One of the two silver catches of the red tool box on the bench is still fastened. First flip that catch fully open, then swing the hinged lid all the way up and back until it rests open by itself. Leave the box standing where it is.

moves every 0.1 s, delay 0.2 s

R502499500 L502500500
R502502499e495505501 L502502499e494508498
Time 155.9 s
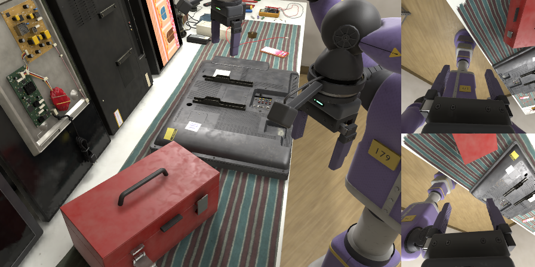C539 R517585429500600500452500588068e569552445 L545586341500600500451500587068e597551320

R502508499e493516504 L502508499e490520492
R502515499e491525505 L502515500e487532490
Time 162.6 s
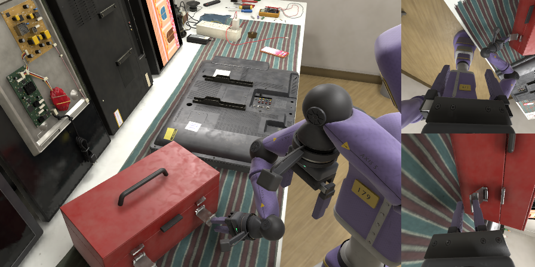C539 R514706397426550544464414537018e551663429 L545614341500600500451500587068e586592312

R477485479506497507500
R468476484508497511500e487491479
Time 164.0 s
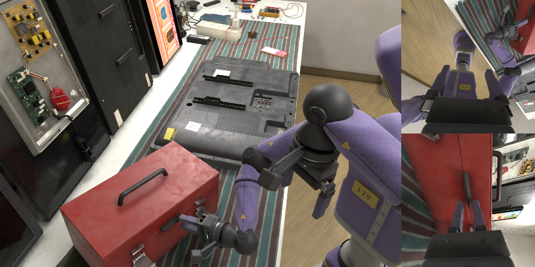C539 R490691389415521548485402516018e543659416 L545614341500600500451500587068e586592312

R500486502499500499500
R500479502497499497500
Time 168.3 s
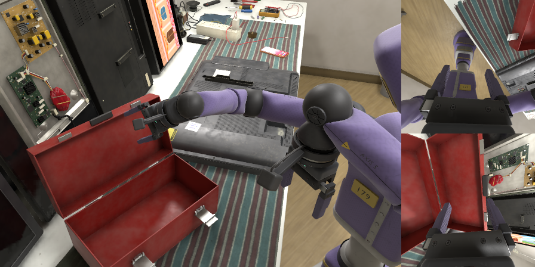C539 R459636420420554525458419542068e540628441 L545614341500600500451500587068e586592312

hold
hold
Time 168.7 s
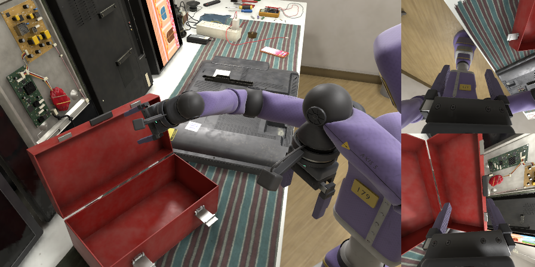C539 R459636420420554525458419542068e540628441 L545614341500600500451500587068e586592312

hold
hold
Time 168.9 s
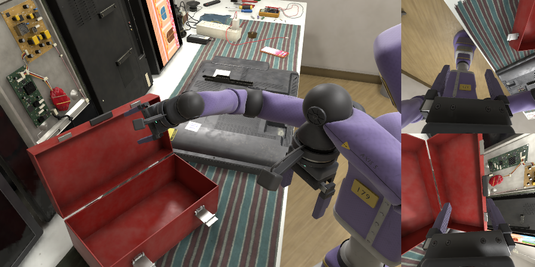C539 R459636420420554525458419542068e540628441 L545614341500600500451500587068e586592312

hold
hold
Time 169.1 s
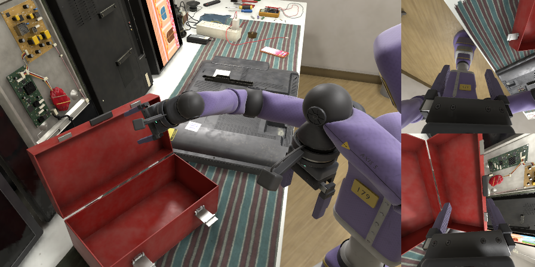C539 R459636420420554525458419542068e540628441 L545614341500600500451500587068e586592312

done
